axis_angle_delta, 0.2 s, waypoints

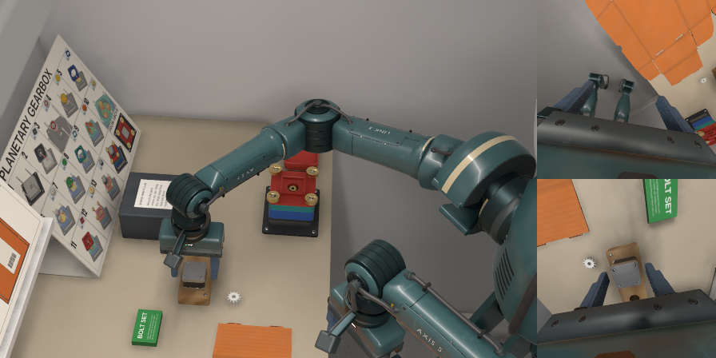R 474 -467 59, 0 0 -100, 80 -60 0, 64. L 410 -73 246, 0 0 -100, 0 -100 0, 110. Base. Camera 877 372 1268, -39 -58 -72, -84 54 2

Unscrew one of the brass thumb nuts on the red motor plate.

right position: -1.2 -0.3 3.1; rotation: 0.00 0.00 -1.00 11.4
left position: 0.0 0.0 0.0
base: 0.0 0.0 0.0
